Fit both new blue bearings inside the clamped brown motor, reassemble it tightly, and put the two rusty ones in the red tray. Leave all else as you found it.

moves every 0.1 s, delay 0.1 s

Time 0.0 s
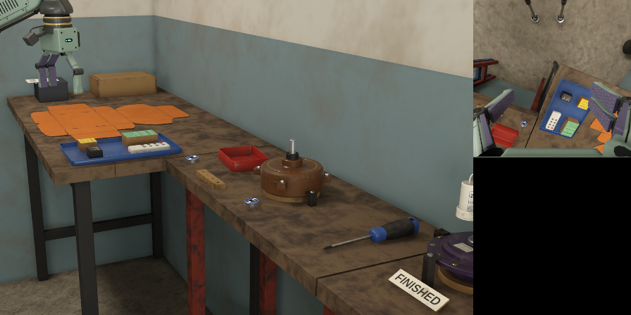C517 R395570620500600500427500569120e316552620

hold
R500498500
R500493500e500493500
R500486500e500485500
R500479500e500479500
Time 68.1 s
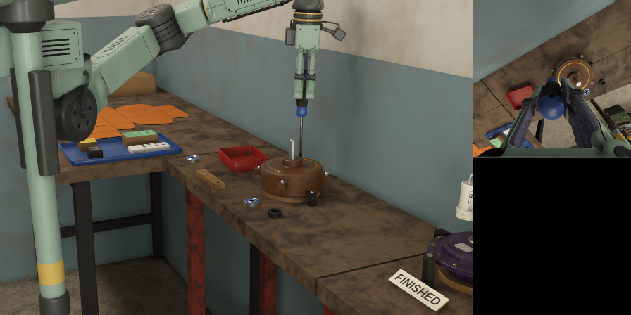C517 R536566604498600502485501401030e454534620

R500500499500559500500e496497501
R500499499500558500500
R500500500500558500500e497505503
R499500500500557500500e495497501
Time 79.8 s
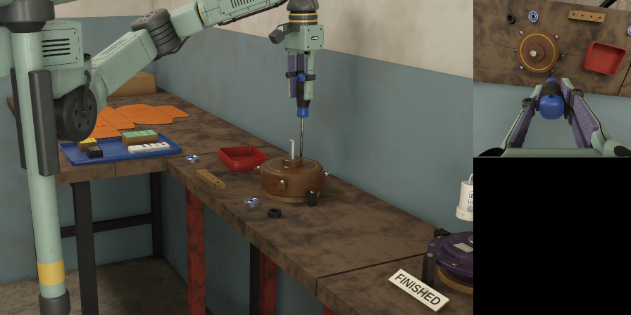C517 R536567604502600500449501586030e452537622

R500501500500455500500
R501502500500444500500
R501502500500443500500e500493497
R501502500500443500500
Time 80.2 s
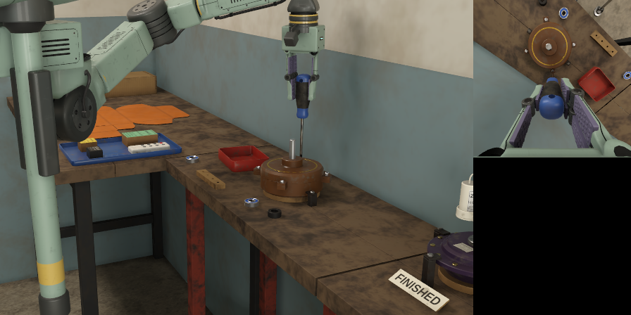C517 R536567604502600502407501536030e450531621

R501502500500443500500
R501502501500442500500
R501502501500442500500
R501502501500443500500e503499498
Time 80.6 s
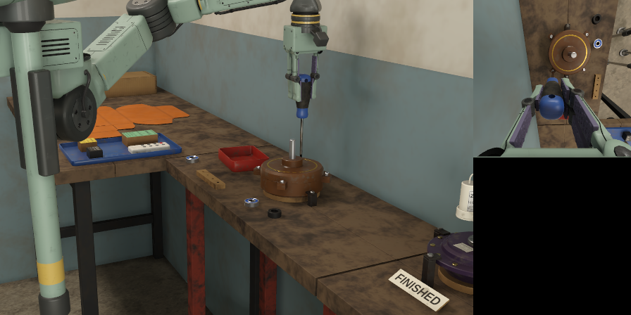C517 R536567604500600503412501452030e450527619

R501502501500443500500
R500502501500442500500e501496497
R500502501500441500500e502501500
R500502501500442500500
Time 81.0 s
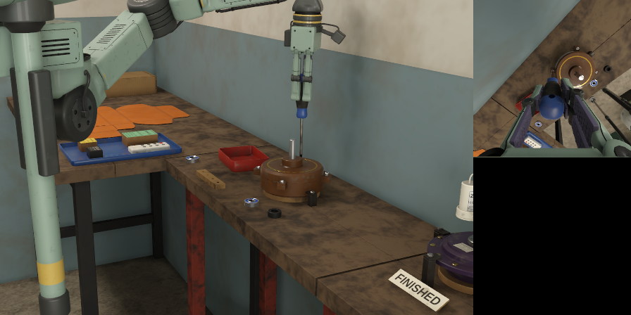C517 R537567604498600502480501402030e450525617

R500502501500443500500e501501500
R500502500500442500500e500503501
R500502500500441500500e500501501
R500502500500441500500e499503503
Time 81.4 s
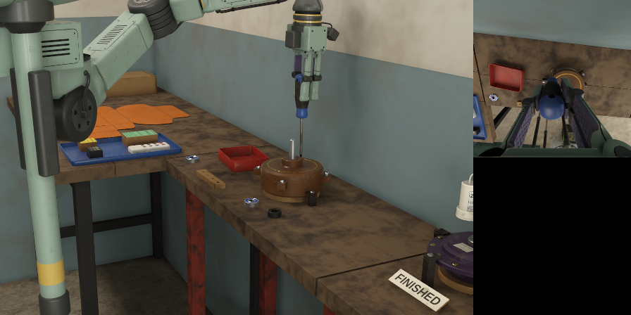C517 R536567605498600499560501420030e451525617

R499502500500441500500
R499502500500443500500e496499501
R499502500500443500500e498506504
R500502500500442500500
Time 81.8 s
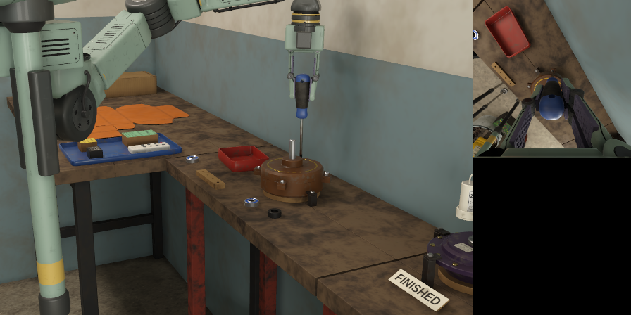C517 R536567605499600498600501495030e449525618

R500502500500446500500e499505504
R500502500500466500500
hold
hold
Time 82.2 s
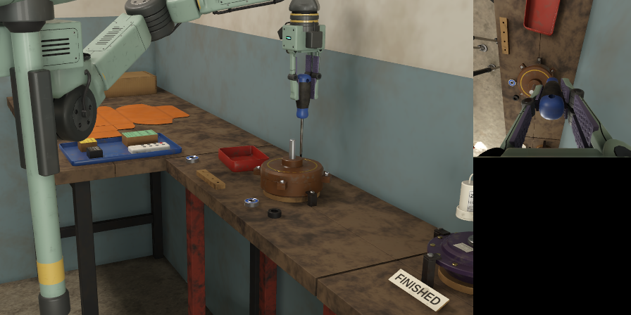C517 R536567604500600497584501555030e449527619

R500502500500500500500
hold
hold
R500498500
R500495500500505500500
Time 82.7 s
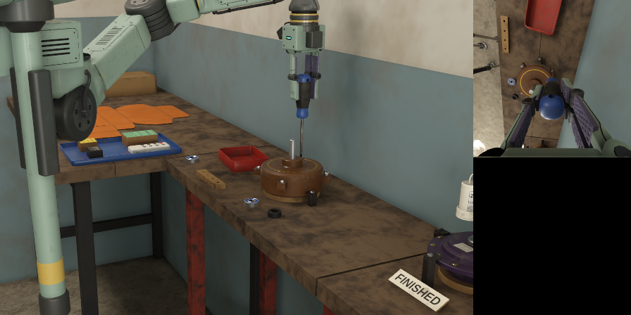C517 R536567605500600497583501555030e449526619

R500495500500525500500
R501497500500546500500e508512502
R501500500500557500500
R501501500500557500500
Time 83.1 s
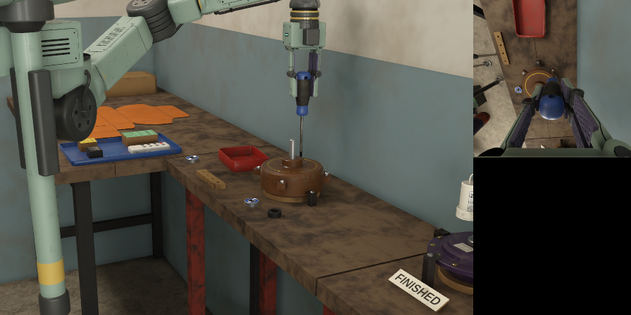C517 R536565605499600497597501523030e450529619

R501500500501558500500
R501499500501558500500
R501500500500557500500
R500500500500559500500
